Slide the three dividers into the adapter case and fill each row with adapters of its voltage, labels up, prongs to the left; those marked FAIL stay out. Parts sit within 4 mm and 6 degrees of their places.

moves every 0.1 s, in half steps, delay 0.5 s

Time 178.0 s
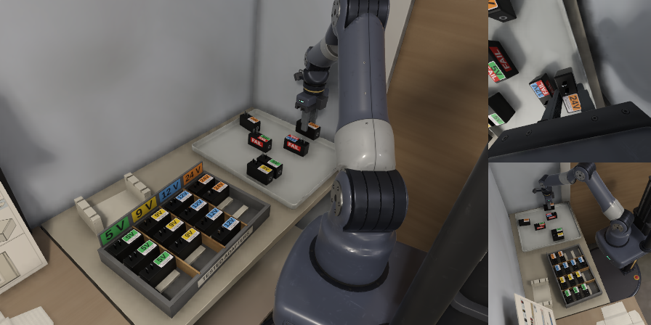C538 R558659502500600500570500571031e558551436

R426498396499442502500
R425500395497442501500
R427498399498444499500
R428500397499444502500
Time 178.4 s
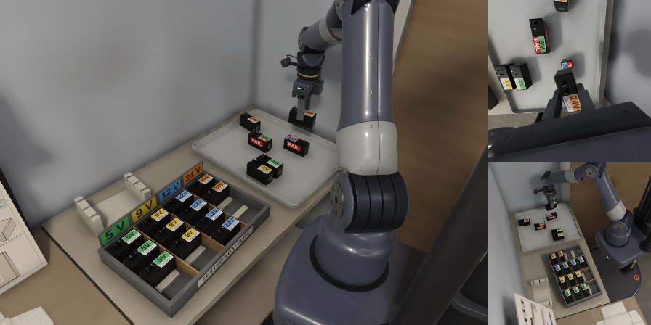C538 R547644488500600500542500591031e555539421

R426500396499444502500
R426500396499444502500
R425500395499442502500
R427502399499444502500
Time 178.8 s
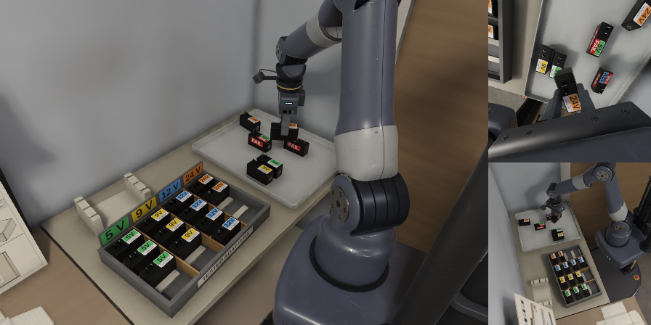C538 R531643466501600500500500600031e550531406

R429508403497444501500
R434524410499448502500
R446538425499454502500
R469546456500470500500
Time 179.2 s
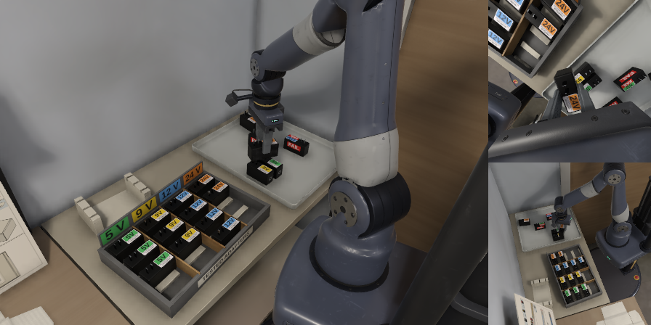C538 R515643444500600500458500591031e547526393

R486544484500488500500
R497528501499498502500
R499510502
R500498500500500500500
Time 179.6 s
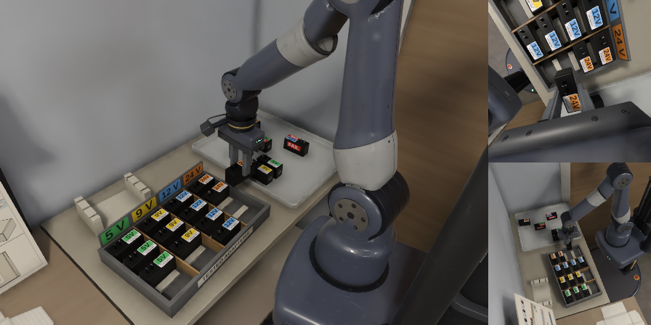C538 R501647423500600501426500567031e543525385

R500498500
hold
hold
hold
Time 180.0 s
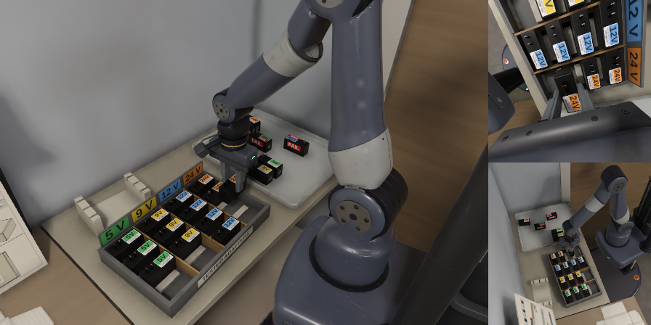C538 R498654420500600500420500560031e537527388

hold
hold
hold
R503500502
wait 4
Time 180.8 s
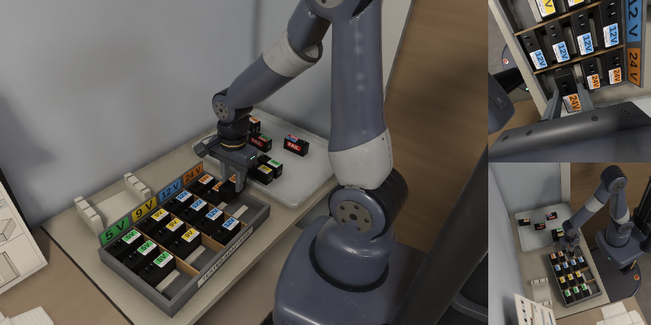C538 R498654420500600500420500560031e536527388

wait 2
R497512501
R496528500
R496540500
R500542500
R500542500
R500538500
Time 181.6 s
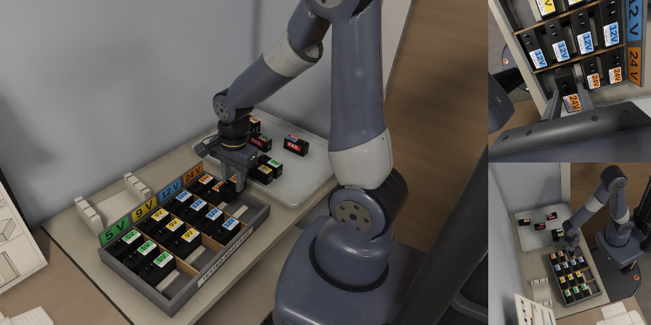C538 R498654420500600500420500560031e536527388

R500532500
R503522499
R503510499
hold
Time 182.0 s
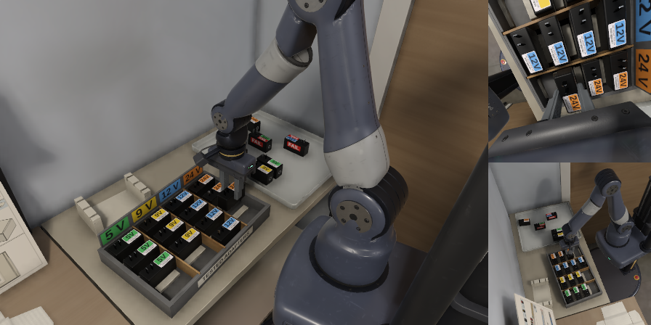C538 R497662420500600500420500560031e530531393

hold
R500500500
hold
hold
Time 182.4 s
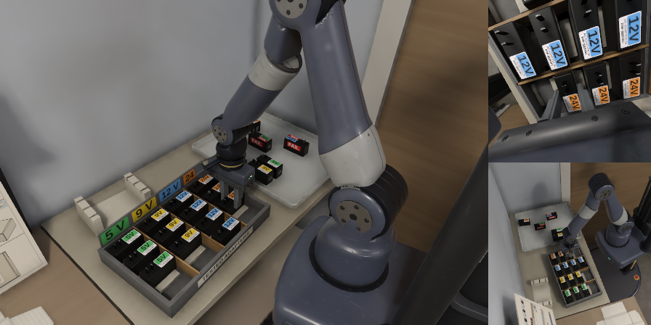C538 R497669420500600500420500560031e525534397

hold
R502500501500500500510
R502500501500500500507
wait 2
R501492498
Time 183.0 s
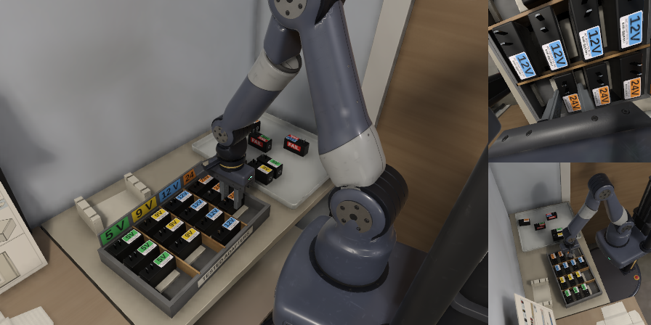C538 R497669420500600500420500560031e525534397

R501474498
R502452504500504500500
R504430517500516500500
R507422540500530500500
